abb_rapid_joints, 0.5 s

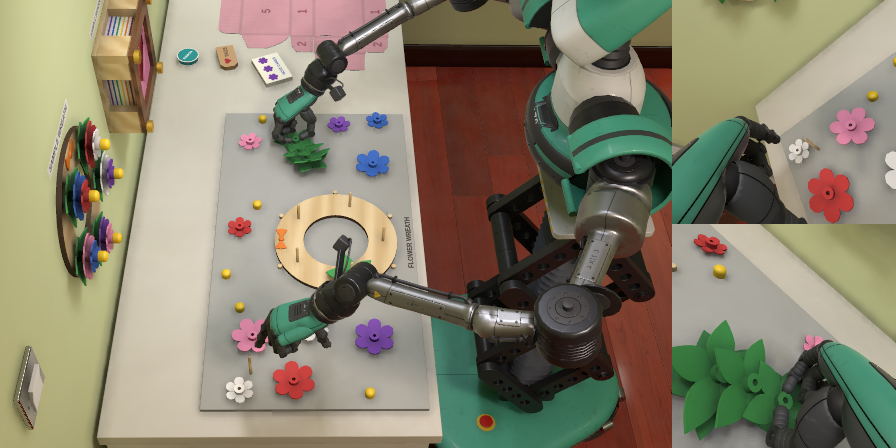R joints 61 55 -82 78 80 -33 7, 558 -278 11, -7 13 -99, 96 29 -3, 7, tips 17 30 106, 18 59 108, 6 44 70, -10 41 63, -21 40 56. L joints 85 70 -95 97 63 -47 39, 552 348 145, 0 1 -100, -100 -1 0, 72, tips 15 12 123, 15 -105 124, 6 -44 75, -10 -40 66, -21 -39 60. Torso joints 327. Base. Camera 521 1194 1491, -3 -64 -77, -100 1 2
T_ROB_R: MoveAbsJ [61.0,55.2,-82.0,77.8,80.0,-32.5,7.5], vmax, fine, tool0;
T_ROB_R: g_MoveTo 7.0;
T_ROB_R: Set_thumb [17.5,29.6,106.1];
T_ROB_R: Set_index [18.2,59.3,107.7];
T_ROB_R: Set_middle [6.1,43.8,70.4];
T_ROB_R: Set_ring [-9.8,40.6,62.6];
T_ROB_R: Set_little [-21.4,39.9,56.4];
T_ROB_L: MoveAbsJ [85.0,69.8,-94.9,97.2,62.5,-47.3,39.5], vmax, fine, tool0;
T_ROB_L: g_MoveTo 71.9;
T_ROB_L: Set_thumb [15.1,12.3,123.0];
T_ROB_L: Set_index [15.1,-105.5,123.7];
T_ROB_L: Set_middle [6.1,-43.7,74.6];
T_ROB_L: Set_ring [-9.8,-40.0,66.2];
T_ROB_L: Set_little [-20.9,-38.7,59.8];
Set_torso [327.2];
Set_base [0.0,0.0,0.0];

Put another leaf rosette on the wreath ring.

T_ROB_R: MoveAbsJ [64.6,59.7,-81.4,87.5,69.0,-37.3,18.1], vmax, fine, tool0;
T_ROB_R: g_MoveTo 5.8;
T_ROB_R: Set_thumb [17.2,29.5,105.5];
T_ROB_R: Set_index [18.0,58.4,107.4];
T_ROB_R: Set_middle [6.4,43.5,70.7];
T_ROB_R: Set_ring [-9.9,40.7,62.5];
T_ROB_R: Set_little [-21.2,39.9,56.3];
T_ROB_L: g_MoveTo 71.6;
T_ROB_L: Set_thumb [15.1,12.0,123.1];
T_ROB_L: Set_index [15.0,-105.7,124.2];
T_ROB_L: Set_middle [6.3,-43.2,74.5];
T_ROB_L: Set_ring [-9.9,-40.1,66.1];
T_ROB_L: Set_little [-20.9,-38.4,60.5];
Set_base [0.0,-0.1,0.0];
